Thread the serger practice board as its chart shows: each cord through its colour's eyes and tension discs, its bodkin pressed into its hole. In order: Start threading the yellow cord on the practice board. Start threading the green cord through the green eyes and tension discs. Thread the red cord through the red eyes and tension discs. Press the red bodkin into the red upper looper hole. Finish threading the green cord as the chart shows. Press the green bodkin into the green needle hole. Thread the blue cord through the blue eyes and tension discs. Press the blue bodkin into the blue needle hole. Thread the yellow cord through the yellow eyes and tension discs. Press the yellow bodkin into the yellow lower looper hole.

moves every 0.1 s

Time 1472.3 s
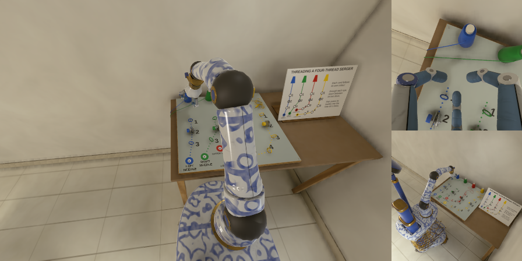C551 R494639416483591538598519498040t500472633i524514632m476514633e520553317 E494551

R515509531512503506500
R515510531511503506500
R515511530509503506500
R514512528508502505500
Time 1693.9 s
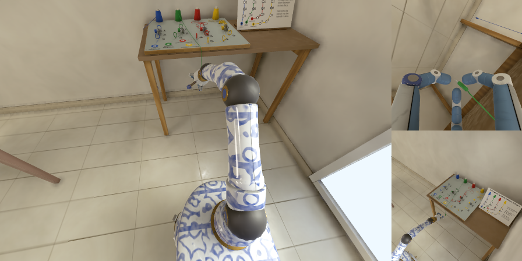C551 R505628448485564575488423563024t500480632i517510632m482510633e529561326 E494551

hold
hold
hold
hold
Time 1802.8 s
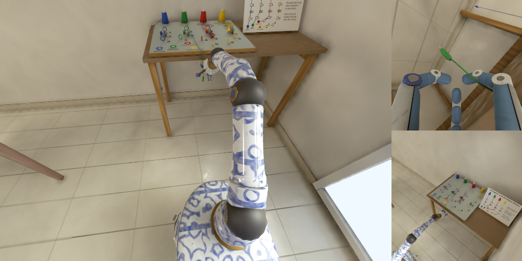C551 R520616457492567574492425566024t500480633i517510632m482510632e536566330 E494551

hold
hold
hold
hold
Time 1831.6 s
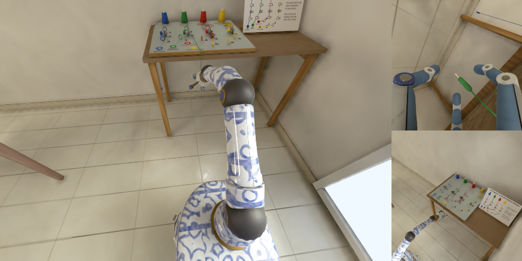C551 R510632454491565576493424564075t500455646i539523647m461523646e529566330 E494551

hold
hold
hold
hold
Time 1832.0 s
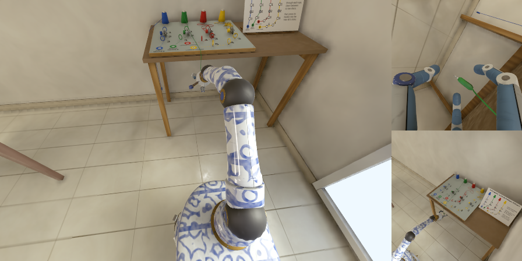C551 R510632454491565576493424564075t500455646i539523647m461523646e529566330 E494551

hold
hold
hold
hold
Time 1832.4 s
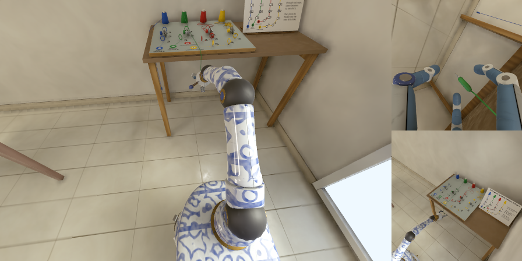C551 R510632454491565576493424564075t500455646i539523647m461523646e529566330 E494551

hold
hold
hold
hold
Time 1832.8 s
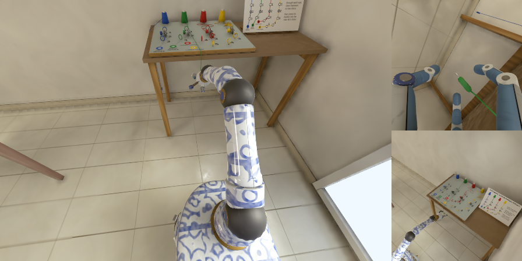C551 R510632454491565576493424564075t500455646i539523647m461523646e529566330 E494551

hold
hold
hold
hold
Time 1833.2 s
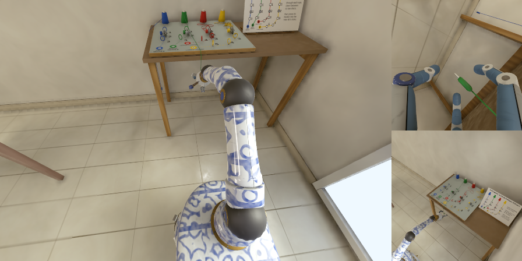C551 R510632454491565576493424564075t500455646i539523647m461523646e529566330 E494551

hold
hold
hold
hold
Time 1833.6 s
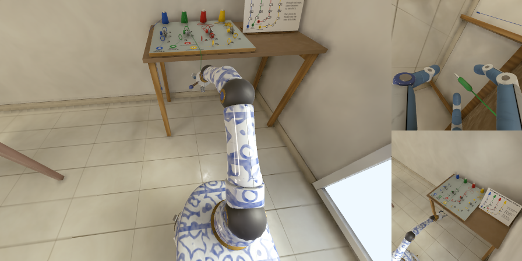C551 R510632454491565576493424564075t500455646i539523647m461523646e529566330 E494551

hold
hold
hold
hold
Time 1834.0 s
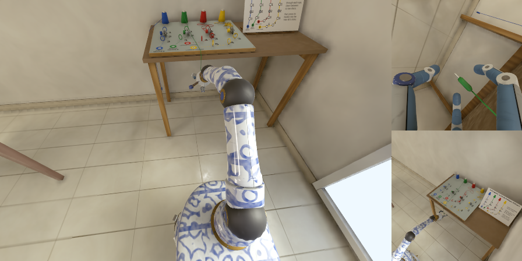C551 R510632454491565576493424564075t500455646i539523647m461523646e529566330 E494551

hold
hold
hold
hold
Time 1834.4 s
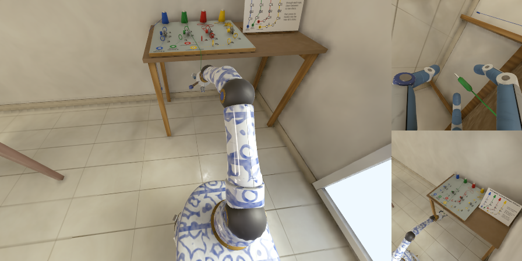C551 R510632454491565576493424564075t500455646i539523647m461523646e529566330 E494551

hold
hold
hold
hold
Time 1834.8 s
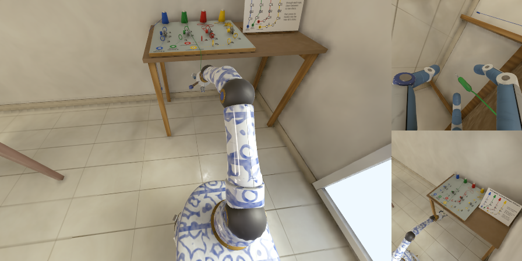C551 R510632454491565576493424564075t500455646i539523647m461523646e529566330 E494551

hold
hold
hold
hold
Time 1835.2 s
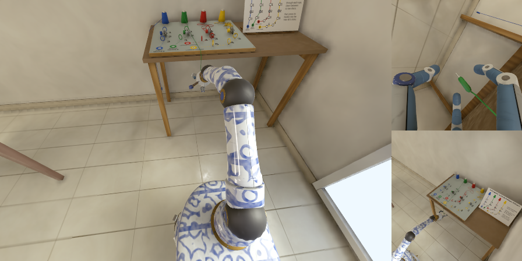C551 R510632454491565576493424564075t500455646i539523647m461523646e529566330 E494551

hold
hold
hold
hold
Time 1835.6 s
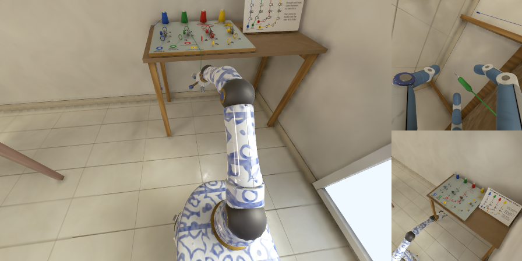C551 R510632454491565576493424564075t500455646i539523647m461523646e529566330 E494551

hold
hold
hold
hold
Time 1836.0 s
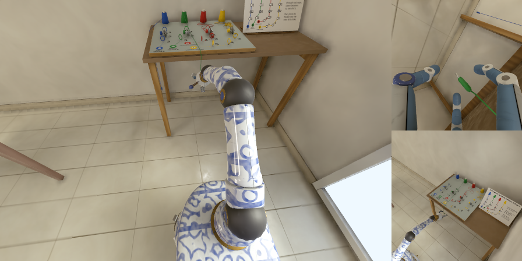C551 R510632454491565576493424564075t500455646i539523647m461523646e529566330 E494551

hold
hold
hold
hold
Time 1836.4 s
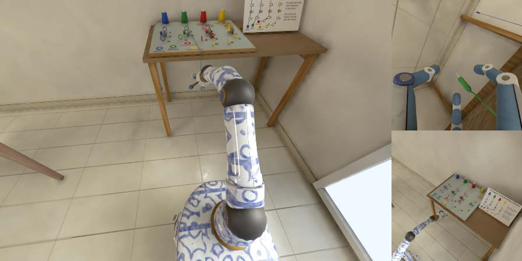C551 R510632454491565576493424564075t500455646i539523647m461523646e529566330 E494551

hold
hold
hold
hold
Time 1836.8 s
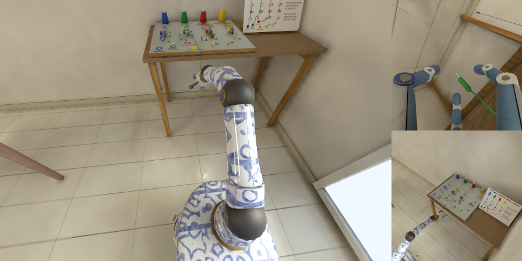C551 R510632454491565576493424564075t500455646i539523647m461523646e529566330 E494551

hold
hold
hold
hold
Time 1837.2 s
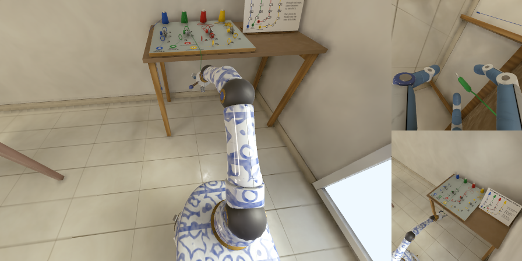C551 R510632454491565576493424564075t500455646i539523647m461523646e529566330 E494551

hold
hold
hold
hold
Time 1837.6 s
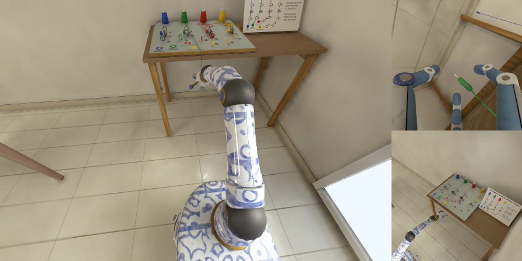C551 R510632454491565576493424564075t500455646i539523647m461523646e529566330 E494551

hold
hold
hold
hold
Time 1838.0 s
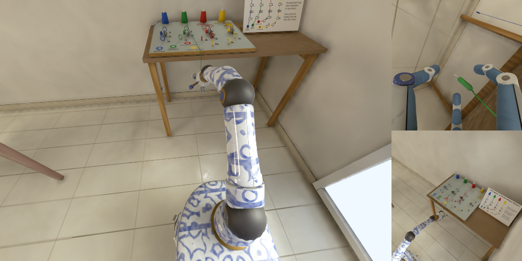C551 R510632454491565576493424564075t500455646i539523647m461523646e529566330 E494551

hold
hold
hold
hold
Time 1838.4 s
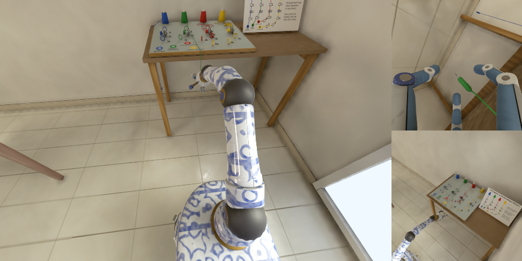C551 R510632454491565576493424564075t500455646i539523647m461523646e529566330 E494551

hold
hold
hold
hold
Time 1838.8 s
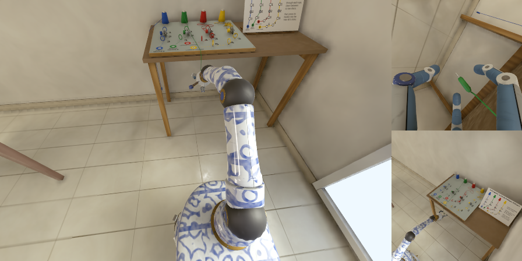C551 R510632454491565576493424564075t500455646i539523647m461523646e529566330 E494551

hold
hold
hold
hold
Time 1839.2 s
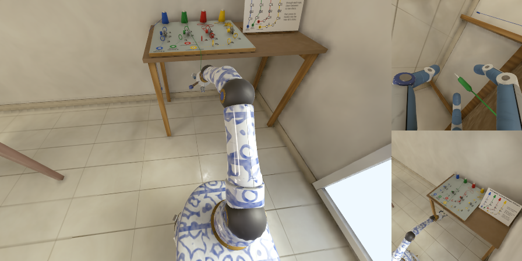C551 R510632454491565576493424564075t500455646i539523647m461523646e529566330 E494551

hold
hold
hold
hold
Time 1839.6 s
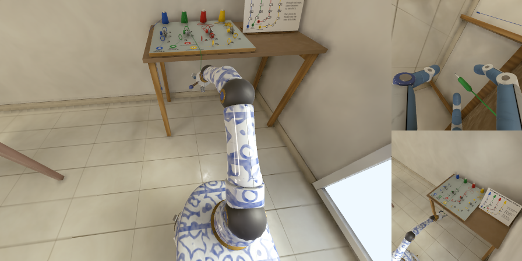C551 R510632454491565576493424564075t500455646i539523647m461523646e529566330 E494551

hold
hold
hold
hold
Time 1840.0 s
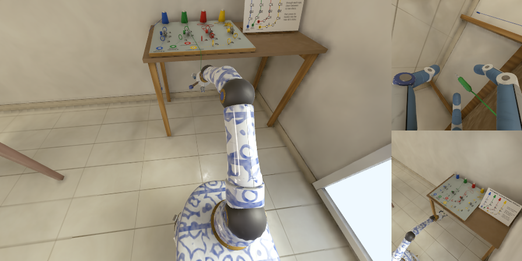C551 R510632454491565576493424564075t500455646i539523647m461523646e529566330 E494551

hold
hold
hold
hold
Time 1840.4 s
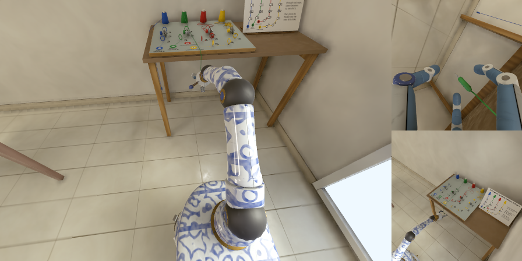C551 R510632454491565576493424564075t500455646i539523647m461523646e529566330 E494551

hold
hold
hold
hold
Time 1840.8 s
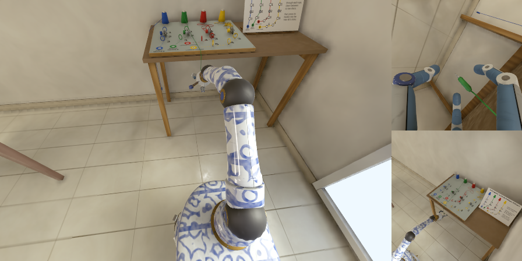C551 R510632454491565576493424564075t500455646i539523647m461523646e529566330 E494551

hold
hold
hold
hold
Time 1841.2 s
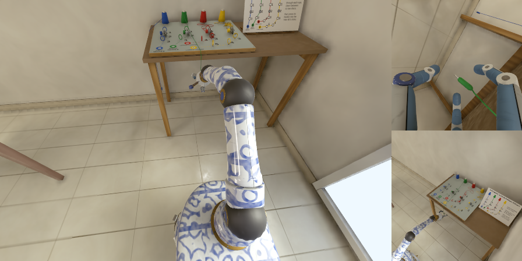C551 R510632454491565576493424564075t500455646i539523647m461523646e529566330 E494551

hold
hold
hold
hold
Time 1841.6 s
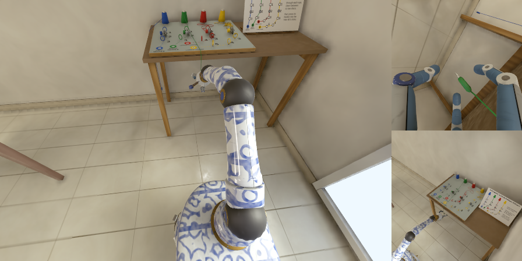C551 R510632454491565576493424564075t500455646i539523647m461523646e529566330 E494551

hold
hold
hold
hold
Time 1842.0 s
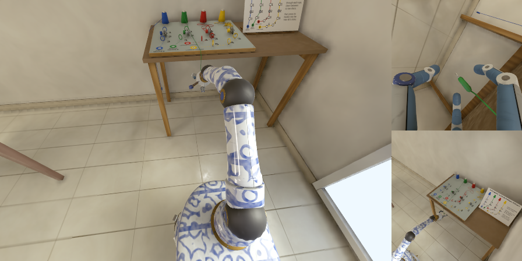C551 R510632454491565576493424564075t500455646i539523647m461523646e529566330 E494551

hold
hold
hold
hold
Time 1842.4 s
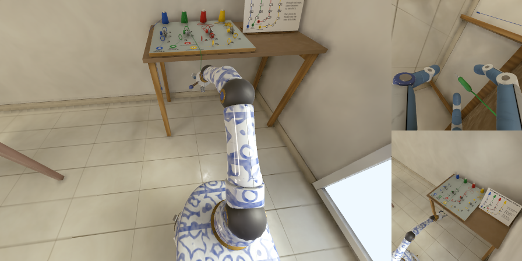C551 R510632454491565576493424564075t500455646i539523647m461523646e529566330 E494551

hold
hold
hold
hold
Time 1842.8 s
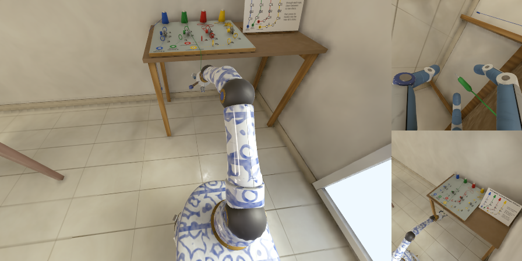C551 R510632454491565576493424564075t500455646i539523647m461523646e529566330 E494551

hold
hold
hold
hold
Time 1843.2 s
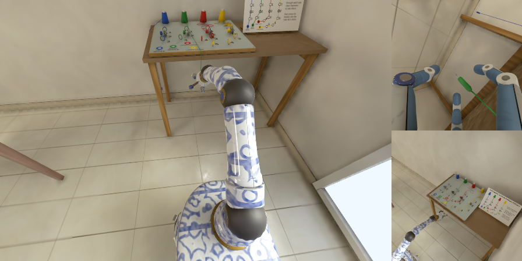C551 R510632454491565576493424564075t500455646i539523647m461523646e529566330 E494551

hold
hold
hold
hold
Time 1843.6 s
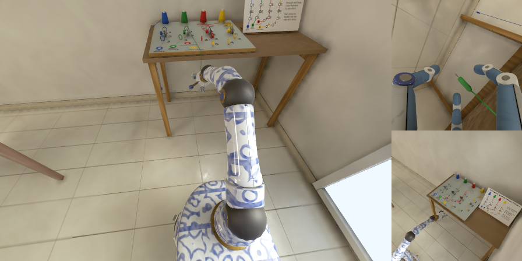C551 R510632454491565576493424564075t500455646i539523647m461523646e529566330 E494551

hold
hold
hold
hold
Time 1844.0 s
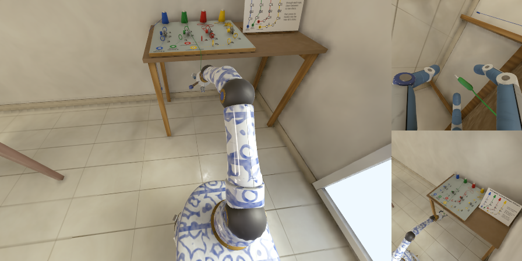C551 R510632454491565576493424564075t500455646i539523647m461523646e529566330 E494551

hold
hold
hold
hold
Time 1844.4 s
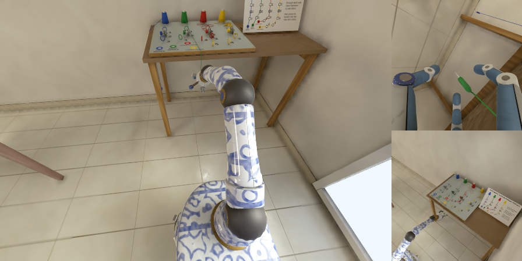C551 R510632454491565576493424564075t500455646i539523647m461523646e529566330 E494551

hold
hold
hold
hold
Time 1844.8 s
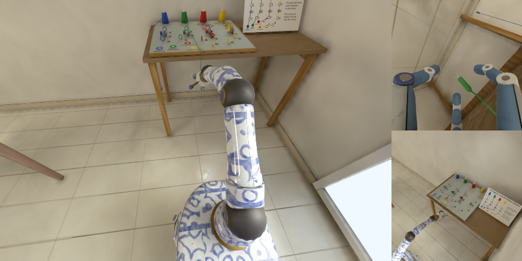C551 R510632454491565576493424564075t500455646i539523647m461523646e529566330 E494551

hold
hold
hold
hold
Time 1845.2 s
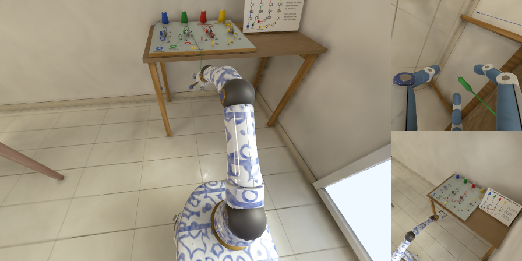C551 R510632454491565576493424564075t500455646i539523647m461523646e529566330 E494551

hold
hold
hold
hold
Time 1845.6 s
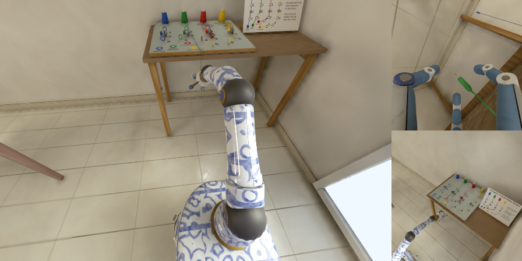C551 R510632454491565576493424564075t500455646i539523647m461523646e529566330 E494551

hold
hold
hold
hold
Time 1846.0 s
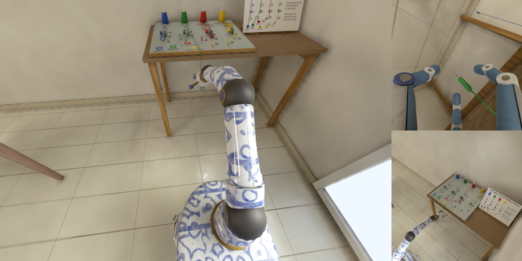C551 R510632454491565576493424564075t500455646i539523647m461523646e529566330 E494551

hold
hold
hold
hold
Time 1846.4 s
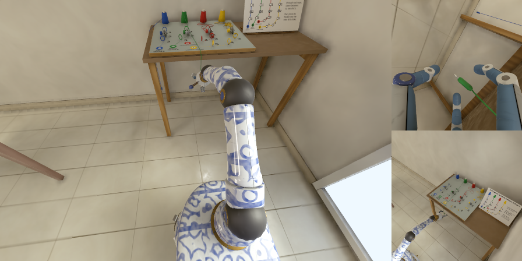C551 R510632454491565576493424564075t500455646i539523647m461523646e529566330 E494551

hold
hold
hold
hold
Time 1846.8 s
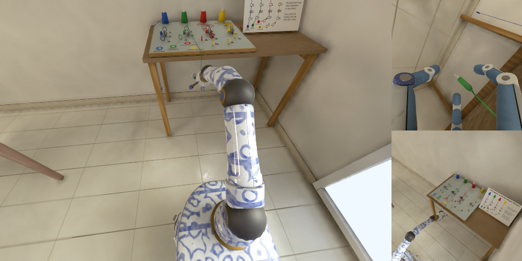C551 R510632454491565576493424564075t500455646i539523647m461523646e529566330 E494551

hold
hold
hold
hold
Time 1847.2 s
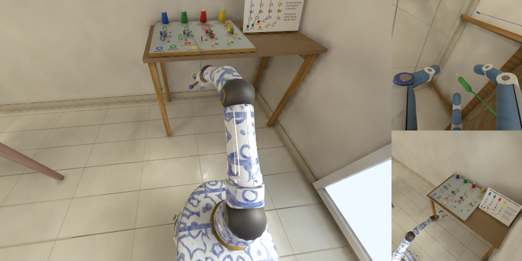C551 R510632454491565576493424564075t500455646i539523647m461523646e529566330 E494551

Rt500506495i495497495m505497495
Rt500510490i490494488m510494488
Rt500513487i489494487m511494487
Rt500512491i490494491m510494491
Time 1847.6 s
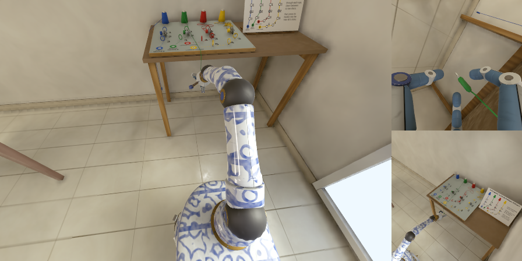C551 R510632454491565576493424564050t500467635i529516635m471517635e529566330 E494551

Ri491495496m510494496
Ri491495499m509495499
Rt500502499i495497499m505497499
Rt500504500i496498500m504498500
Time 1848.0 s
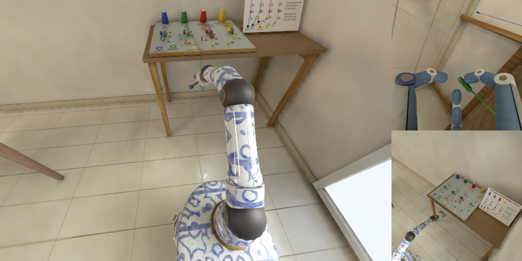C551 R510632454491565576493424564033t500473633i520512633m480512633e529566331 E494551

Rt500505500m502499500
Rt500503500i499500500m501500500
Rt500502499i498499499m502499499
Rt500502500i499499500m501500500
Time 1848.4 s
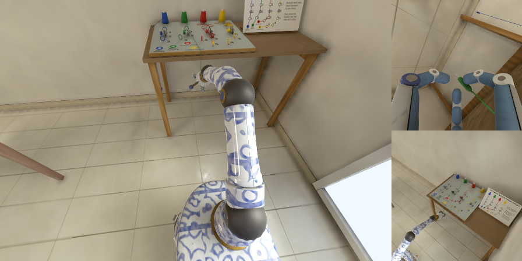C551 R510632454491565576493424564027t500477632i518511632m482511632e529566331 E494551

Rt500501499i498498499m502498499
Rt500501499i498498499m502498499
Rt500501500i501500500m499500500
hold
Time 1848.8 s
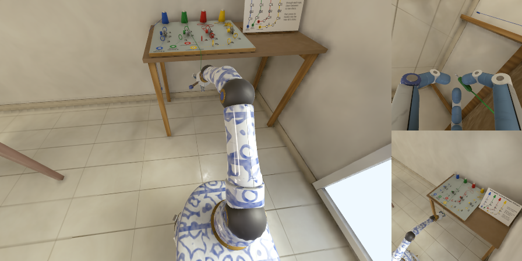C551 R510632454491565576493424564025t500479632i517510632m483510632e529566330 E494551

Ri501501501
hold
hold
hold
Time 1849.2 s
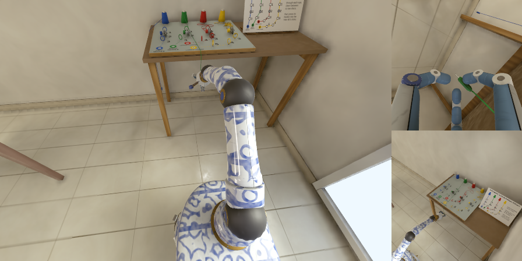C551 R510632454491565576493424564026t500479633i518510633m482510632e529566330 E494551

hold
hold
hold
hold
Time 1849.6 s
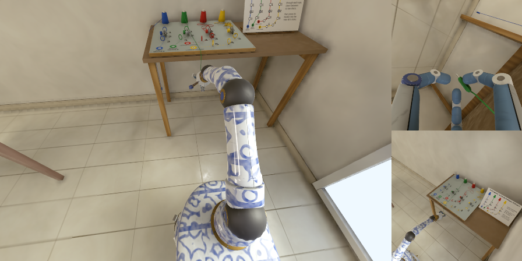C551 R510632454491565576493424564026t500479633i518510633m482510632e529566330 E494551

hold
hold
hold
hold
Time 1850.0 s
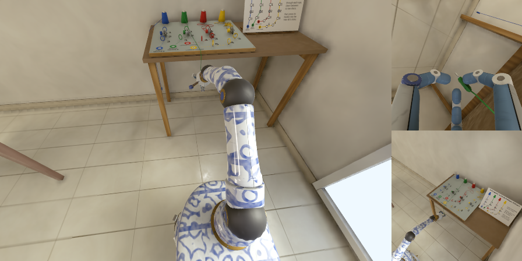C551 R510632454491565576493424564026t500479633i518510633m482510632e529566330 E494551

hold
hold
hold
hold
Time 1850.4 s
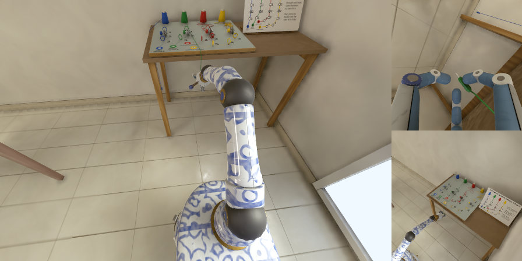C551 R510632454491565576493424564026t500479633i518510633m482510632e529566330 E494551

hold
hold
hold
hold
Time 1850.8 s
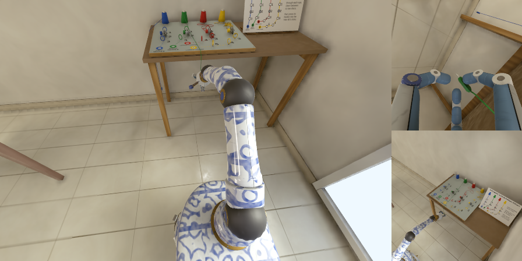C551 R510632454491565576493424564026t500479633i518510633m482510632e529566330 E494551

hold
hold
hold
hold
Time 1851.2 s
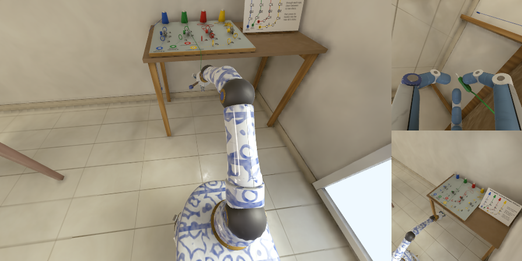C551 R510632454491565576493424564026t500479633i518510633m482510632e529566330 E494551

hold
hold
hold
R499500501
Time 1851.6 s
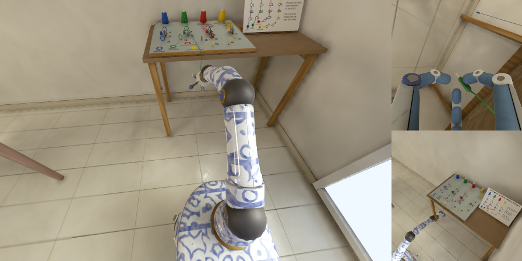C551 R510632454491565576493424564026t500479633i518510633m482510632e529566330 E494551

R499500502
R499500503
R499500503
R499500503
